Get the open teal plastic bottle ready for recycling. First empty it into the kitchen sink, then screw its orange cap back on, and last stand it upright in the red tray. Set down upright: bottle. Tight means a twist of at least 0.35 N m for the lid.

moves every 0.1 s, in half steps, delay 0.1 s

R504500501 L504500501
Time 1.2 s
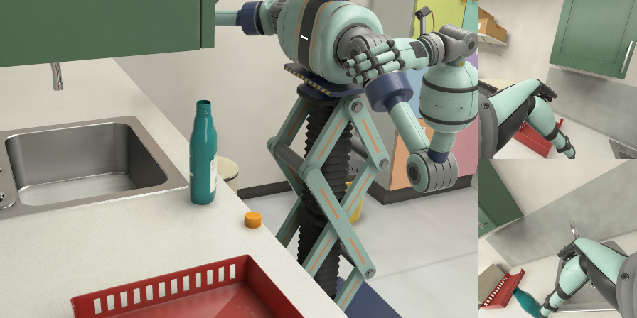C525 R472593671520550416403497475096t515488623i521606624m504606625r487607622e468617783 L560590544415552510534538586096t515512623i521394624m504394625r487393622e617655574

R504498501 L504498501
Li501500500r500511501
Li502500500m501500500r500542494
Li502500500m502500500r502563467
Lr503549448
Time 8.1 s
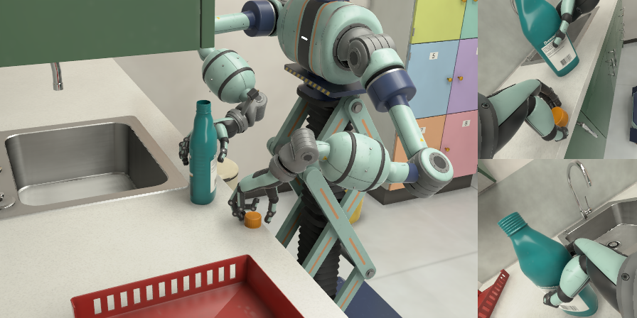C525 R485660595488542410401500513066t515507624i521588625m504588625r488588622e477605694 L515682565500600500596500472040t515481624i524426626m507426625r490460566e615657575

Rt500505500i500495500m500495500r500495500 Lt500496500i500505500m500505500
Rt500505500i500495500m500495500r500495500 Lt500496500i500505500m500505500
Rt500499500i500495500m500495500r500495500 Lt500501500i500505500m499500500
Rt500499500i500495500m499500500r500495500 Li500506500m500499500
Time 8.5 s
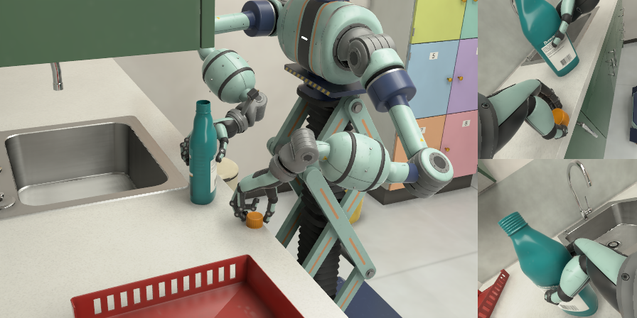C525 R485660595488542410401500513058t515510624i521583625m504583625r488583622e477605694 L515682565500600500596500472034t515479625i524431626m507429626r490460566e615657575

Rt500511500m500498500 Li500506500
Rt501526497i500491499m500494499 Lt500489498i499503499m500506498r500500499
Rt502537492i500484497m500491498r500496499 Lt501481496i499505498m500509497r500500497
Rm500491498
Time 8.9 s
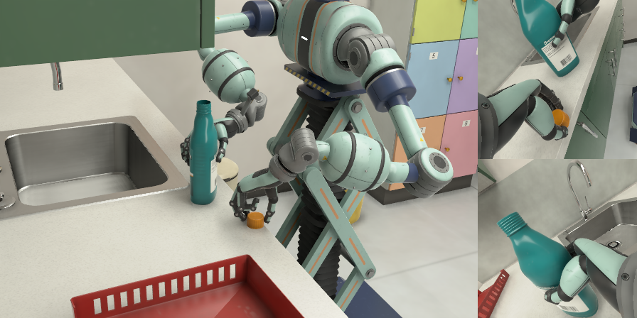C525 R485660595488542410401500513056t516511625i521581625m504582625r488581622e477605694 L515682565500600500596500472032t515479624i524434626m506430625r490460566e615657575

R504490501t502535492i499480497m500488498 L504494501t502481495i499508497m500509497r500500497
R503480503t501534492e488508515 L504486501t502478495i498510497m499511497r500500497
R501462503m501488498e487510519 L504474501t502477494
R501452503t502534492e483510524 L504462501m499511496r500500497
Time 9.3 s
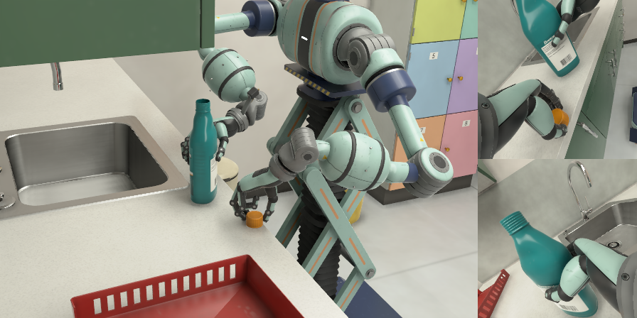C525 R485658595488542410401500513055t515512624i520581625m503582625r487581621e476605696 L515681565500600500596500472031t515477624i524434625m506430625r490460561e615655574

R503456503e486512521 L506460502m500512496e476494485
R504466501e490510516 L506458502i499511497r500499497e470490483
R504482501e492512510 L506470502
Re494510506 L504480501
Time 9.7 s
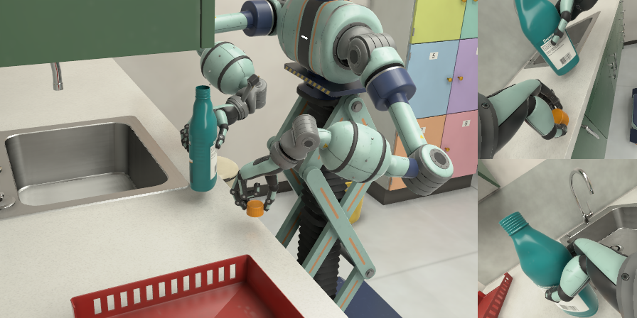C525 R485651596488542410401500513055t515512625i520581625m504582625r487581621e474606698 L515673565500600500596500472030t515477624i524434625m506430625r490459558e614653572

L504490501r500499498
hold
hold
hold
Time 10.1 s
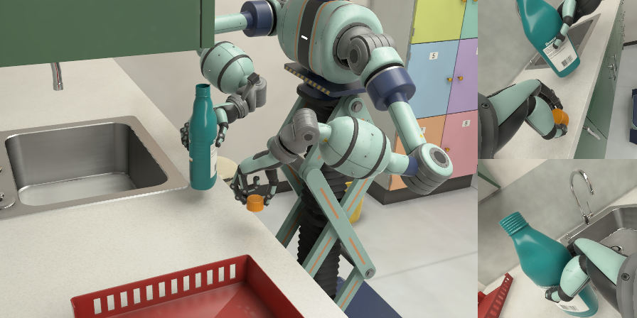C525 R485650595488542410401500513055t515512625i520581625m504582625r487581621e474606698 L515671565500600500596500472030t515477624i524434625m506430625r490458556e613653572

R495498509502502501500 L504490506
R485496518 L502478511
R468496535504504501500 L497458520
R453494549506506502500 L494440530
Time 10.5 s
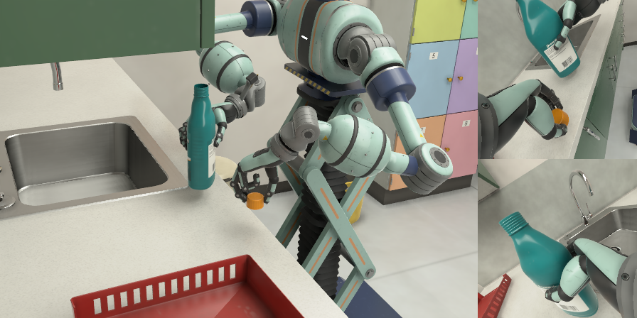C525 R483650597487543411401499514055t515512625i520581625m504582625r487581621e472605702 L515668566500600500596500472030t515477624i524434625m506430625r490458556e612651571

R434494565509508503500 L492422540500496500500
R421494576509510503500 L489410547500490500500
R414494586511510504500 L488406551502480501500
R411494587511510504500 L487412555502466501500r500499500e429472474
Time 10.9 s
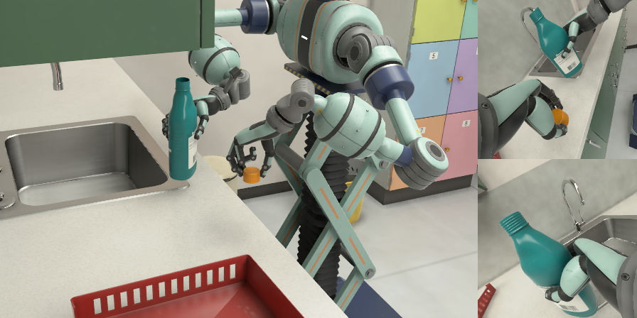C525 R465650613480549415402496521055t515512625i520581625m504582625r487581621e465601716 L511650576500600500598500479030t515477624i524434625m506430625r490458556e605644565

R409494588511512504500 L485422558502448501500t502474492i498512496m500513495e418476479
R409496588511512504500 L483434560500434500500t502471491i498513496m500515495e399480485
R412494585511512504500 L483442558499424502500t503469489i498515495m499516494e379482494
R415494582511512504500 L484448556501420503500e363476502
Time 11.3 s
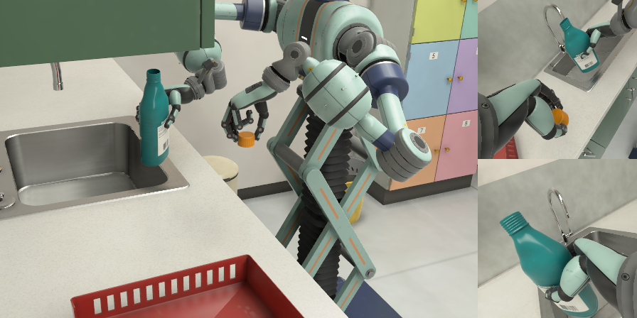C525 R447650629472554421404491527055t515512625i520581625m504582625r487581621e460597734 L508637586501600499599499516030t515477624i524434625m506430625r490457556e588638561

R433496567509510503500 L487458548501432503500e393450495
R453496549508506503500 L491468537502450501500e437420486
R466494536506504502500 L495474526502460501500e465402485
R468494535506506502500 L498478523502462501500e472396490
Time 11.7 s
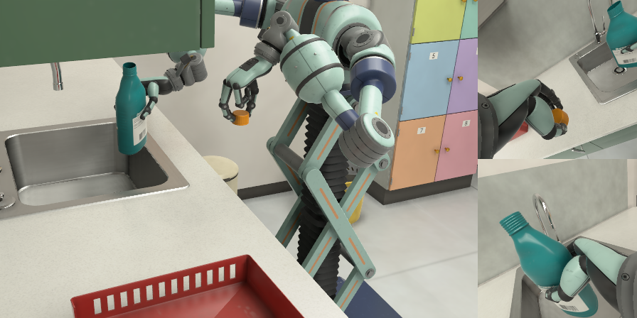C525 R432650643467559426406488533055t515512625i520581625m504582625r487581621e460594745 L504629595500600500580500560029t516476624i524434625m505430625r490457556e574623559

R466494536506506502500 L497476525502464501500e472394496
R465496538506506502500e501504509 L494476528502464501500e467396503
R462496540506504502500e499506521 L492476529502462501500e463398514
R465496538506504502500e501506522 L494476528500462500500e458400521
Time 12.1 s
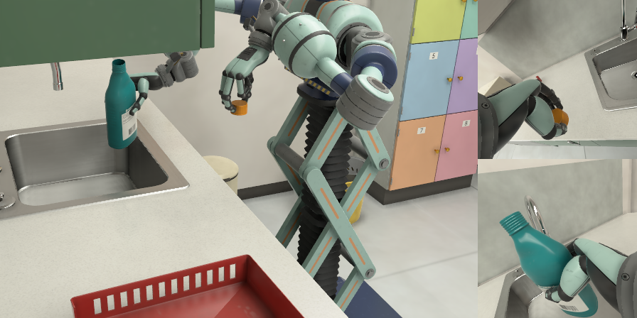C525 R425650649463561430408485536055t515512625i520581625m504582625r487581621e460593751 L503626600500600500564500577029t516476624i524434625m505430625r490457556e569600559

R466496536506504502500e500508519 L496476528500462500500e457406529
R465496538508506503500e500514519 L495474530502458501500e456404539
R458496546511506504500e500510517 L490466539502444501500e443390558
R451498553518506504500e502500513 L487456548500430500500e433378578
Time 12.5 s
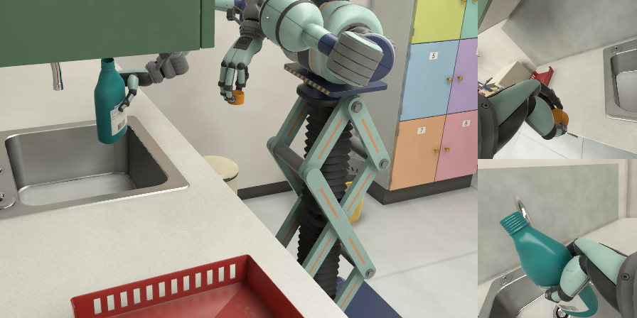C525 R416650657460564434409482538055t515512625i520581625m504582625r487581621e461594758 L501621605500600500538499592029t516476624i524434625m505430625r490457556e562578566

R456500550526506505500e501490498 L483452558500420500500e430380598
R465504543534504506500e500486483 L482450562500414500500e435392610
R483504530542502509500e500482464 L483450560500414500500t501470490m501517493e446404619
R493506519546502508500e499482451 L485450554500418500500e458412623
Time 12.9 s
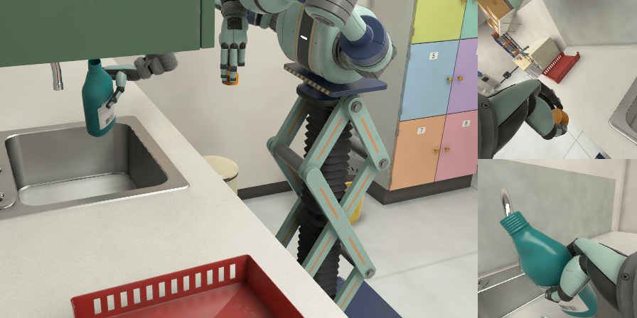C525 R407651667455574449411471536055t515512625i520581625m504582625r487581621e462589758 L497612617501600500481500598029t516476624i524434625m505430625r490457556e552553588

R502510511550500508500t501534492i501481497e498486440 L489458547499428502500e467432614
R504512512550500508500e498488435 L492464540501442503500e472456594
R504516512552500510500e499494432 L494476528502460501500e471484562
R502516511552500510500e500502430 L498484518502476501500
